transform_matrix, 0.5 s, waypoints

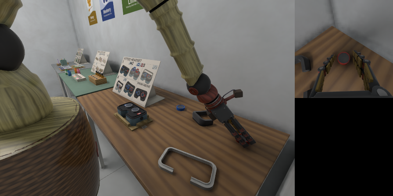R 736 -189 32, 55 -37 -75, -56 -83 0, 66. Camera 236 -450 407, 35 85 -41, 91 -40 -6
matrix: 0.625 -0.557 0.547 0.736 -0.416 -0.830 -0.371 -0.189 0.661 0.004 -0.750 0.032; gripper: 0.066

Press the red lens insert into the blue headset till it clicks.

matrix: 0.625 -0.557 0.547 0.737 -0.416 -0.830 -0.371 -0.189 0.661 0.005 -0.750 0.031; gripper: 0.037
